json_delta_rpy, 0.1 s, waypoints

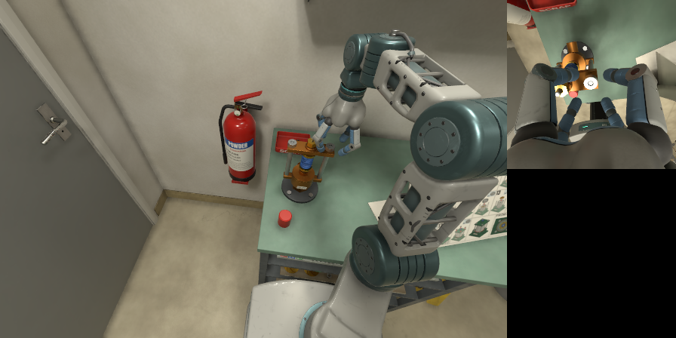R 534 4 1080, 0 0 -100, -81 -59 0, 63, tips 0 -42 157, 41 0 157, 0 40 157, -41 0 157. Base. Camera 16 173 1559, 62 8 -78, 13 -99 0

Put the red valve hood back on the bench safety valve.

{"arm": {"position": {"x": -63.3, "y": 3.0, "z": -1.8}, "rotation": {"roll": 0.0, "pitch": 0.0, "yaw": 41.6}, "grip": 0.41, "thumb": {"thumb_x": 0.0, "thumb_y": -1.1, "thumb_z": -0.1}, "index": {"index_x": 1.8, "index_y": 0.0, "index_z": -0.1}, "middle": {"middle_x": 0.0, "middle_y": 1.8, "middle_z": -0.1}, "ring": {"ring_x": -1.8, "ring_y": 0.0, "ring_z": -0.1}}, "base": {"forward": 0.1, "left": 0.0, "turn_left": 0.0}}
